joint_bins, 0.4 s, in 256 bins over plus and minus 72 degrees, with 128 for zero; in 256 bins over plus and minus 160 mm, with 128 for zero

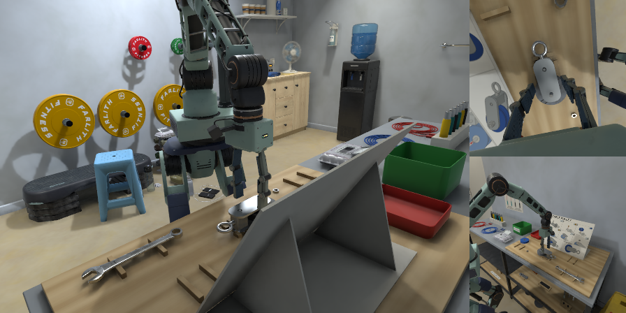R joints 13 40 17 92 -15 49 -105, 571 -13 90, 1 0 -100, -91 -42 0, 66. Torso joints 344. Base. Camera 1168 -242 424, -89 29 -35, 32 95 -4

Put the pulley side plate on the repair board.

128 130 128 128 127 126 128 121 128 128 128 128
